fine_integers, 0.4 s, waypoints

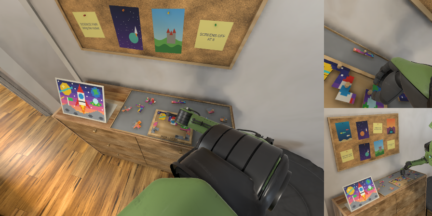R 334 -422 71, 3 -6 -100, 39 -92 6, 18, tips 15 30 124, 24 63 125, 7 63 125, -10 40 66. Base. Head -40 52. Camera 108 -49 715, 47 -39 -79, -64 -77 0
33390,-42183,7056,30212,6089,246,1763,1472,3048,12444,2366,6343,12535,674,6278,12502,-987,4000,6582,0,0,0,-6960,9079

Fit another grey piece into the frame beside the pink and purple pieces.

33281,-42211,7045,30195,6084,246,1731,1489,3041,12443,2364,6351,12534,672,6286,12499,-987,3980,6574,0,0,-1173,-6960,9079
